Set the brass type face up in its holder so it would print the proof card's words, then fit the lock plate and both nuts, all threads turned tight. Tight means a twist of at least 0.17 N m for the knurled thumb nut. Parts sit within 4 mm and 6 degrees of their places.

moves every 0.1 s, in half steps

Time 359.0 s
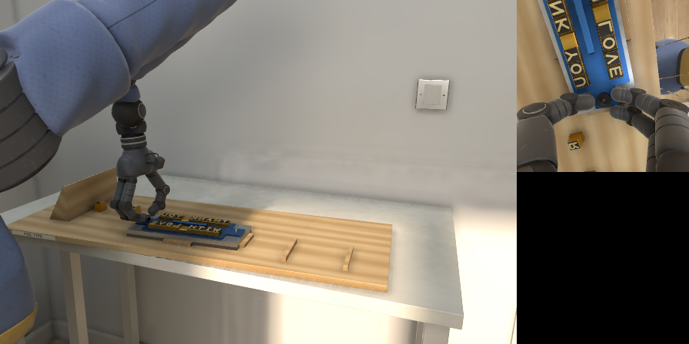C515 R428606511510599496452502412022t500477659i515521660m485522660e496458467

R496496500490402503500e483480498
R495498499490404503500
R495498499490404503500
R496498498489402502500e481480499
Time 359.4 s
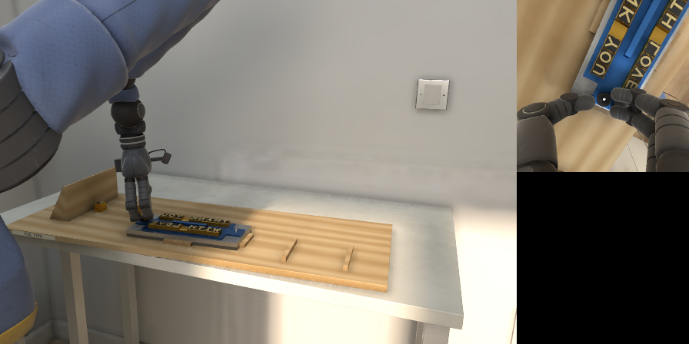C515 R428606511510599497522495403022t500477659i515521660m485522660e493454467

R496498498489402502500
R495496499490402503500e478478499
R497496499490404503500
R496496498490404503500
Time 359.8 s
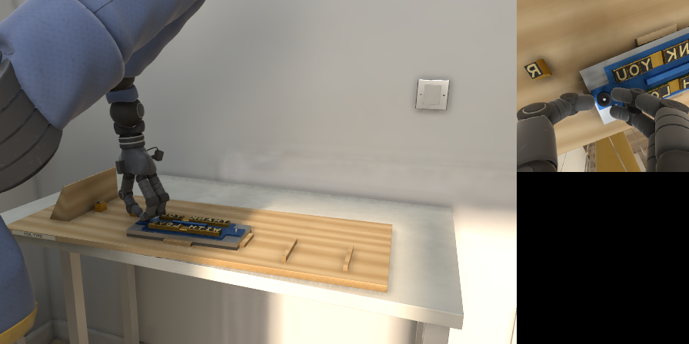C515 R427606511510599497576490436022t500477659i515521660m485522660e487448467

R496498498490404503500e478482499
R497498499490402503500
R497498499489402502500
R498498497489404502500e477482497
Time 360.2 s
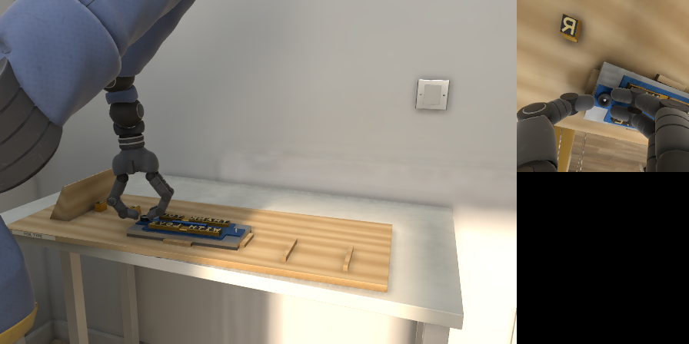C515 R427606511510599497599490512022t500477659i515521660m485522660e483444466

R498496497490404503500
R498496497490402503500
R499496498490404503500e477480497
R499498498494432501500
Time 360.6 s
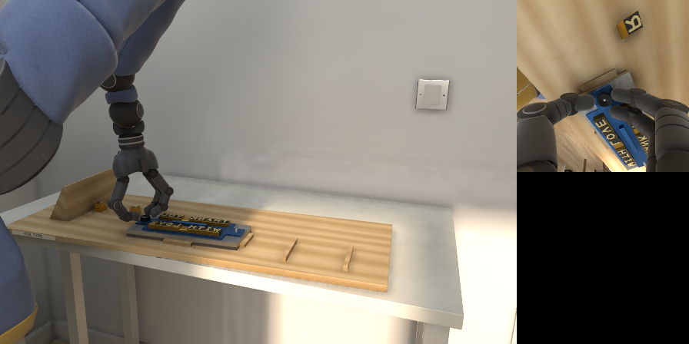C515 R427606510510599497567495574022t500477659i515521660m485522660e477439465

R497498499497470499500
hold
hold
Rt500502500i500498500m500498500
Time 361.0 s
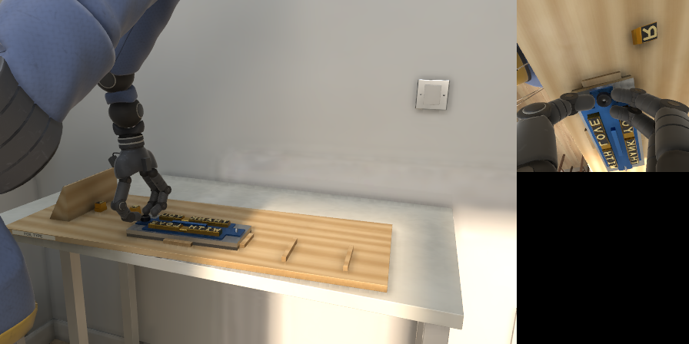C515 R427606510510599498556496583022t500477659i515521660m485522660e476438465

R496498498500502500500t500506500i500495500m500495500
Rm500495500
R497498499500506500500t500504500i500495500m500495500e515514503
R497498499504540500500t500503500i500495500m500499500e550542506
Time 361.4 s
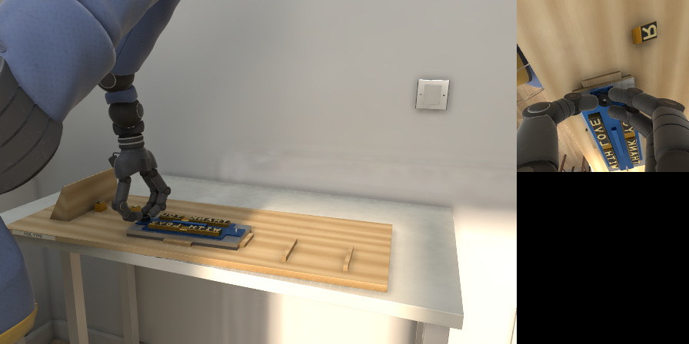C515 R427606510510599497558496581014t500482659i515517660m485518661e477438465

R497498499508576498500t500499499i500499500m500498499
R497500499510594497500t500501498i500499498m500496497
R496500500510598497500t500503497i500498497m500496497
R496498500512598497500t500503498i500498498
